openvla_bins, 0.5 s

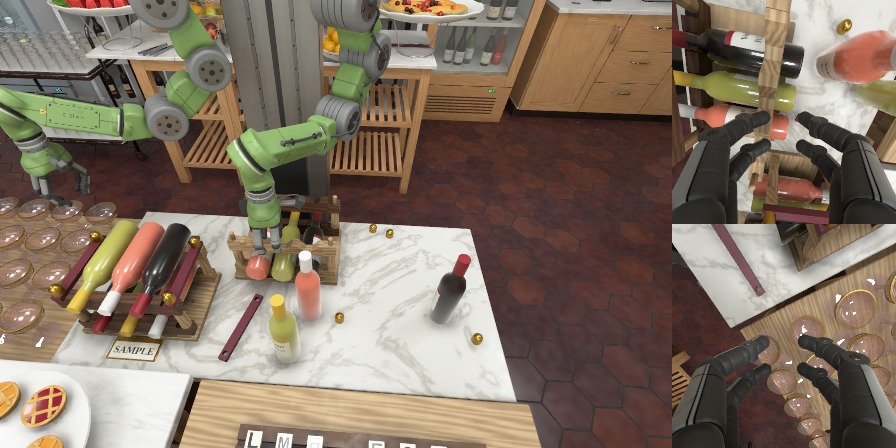R -698 -78 899, 0 69 72, -48 63 -60, 31, tips 18 -23 146, 18 24 146, -18 23 147, -18 -23 146. L -157 42 820, 0 69 73, 9 72 -68, 30, tips 18 23 147, 18 -23 146, -18 -23 146, -18 23 146. Base. Camera 809, 0 -69 -73

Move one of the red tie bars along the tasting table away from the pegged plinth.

128 128 128 128 128 128 62 128 128 128 128 128 128 128 128 128 128 128 128 98 168 99 128 79 76 65 128 129 128 128 128 128 128 127 128 128 128 128 128 128 128
